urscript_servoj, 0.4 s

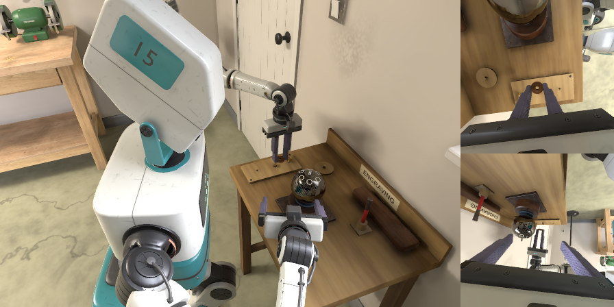R joints 66 50 -67 130 90 -39 -10, 366 45 191, 11 89 -44, -99 12 0, 128. L joints 108 78 -105 117 -86 91 -32, 377 369 87, 0 0 -100, -95 -33 0, 31. Torso joints 216. Base. Camera 238 -567 872, -4 78 -63, 100 1 -5
servoj([1.1551, 0.8661, -1.1738, 2.2729, 1.5723, -0.6851, -0.1792]) # right
rq_move(0) # right
servoj([1.8811, 1.3602, -1.8314, 2.0437, -1.4939, 1.5836, -0.5626]) # left
rq_move(194) # left
set_torso([0.216])
set_base([0.000, 0.000, 0.0000])

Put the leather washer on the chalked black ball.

servoj([1.1550, 0.8665, -1.1734, 2.2731, 1.5732, -0.6852, -0.1799]) # right
servoj([1.9155, 1.1027, -1.7344, 1.9834, -1.3674, 1.6423, -0.3629]) # left
rq_move(255) # left
